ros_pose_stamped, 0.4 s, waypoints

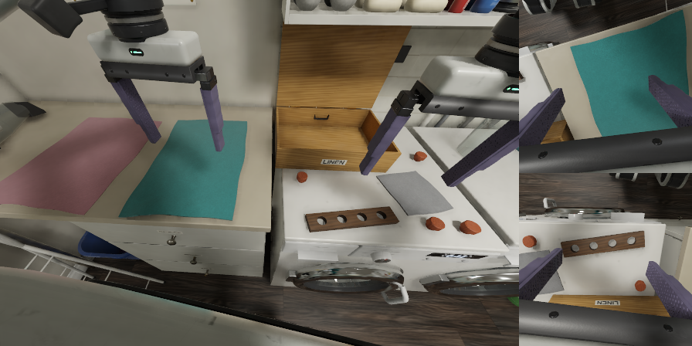R 390 -204 254, 0 0 -100, 0 100 0, 128. L 389 208 266, 0 0 -100, 0 100 0, 128. Base. Camera 147 15 481, 64 12 -76, 18 -98 0
right_pose: {position: {x: 0.3899, y: -0.2043, z: 0.2537}, orientation: {x: -0.001, y: -1.000, z: 0.000, w: 0.002}}
right_gripper: {position: 0.1280}
left_pose: {position: {x: 0.3891, y: 0.2081, z: 0.2659}, orientation: {x: -0.001, y: 1.000, z: -0.001, w: 0.001}}
left_gripper: {position: 0.1280}
base: {forward: 0.0000, left: 0.0000, turn_left: 0.000}

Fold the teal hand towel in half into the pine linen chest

right_pose: {position: {x: 0.3897, y: -0.2047, z: 0.2538}, orientation: {x: -0.001, y: -1.000, z: 0.000, w: 0.000}}
left_pose: {position: {x: 0.3889, y: 0.2079, z: 0.2660}, orientation: {x: -0.001, y: 1.000, z: 0.000, w: 0.000}}
base: {forward: 0.0000, left: 0.0000, turn_left: 0.185}
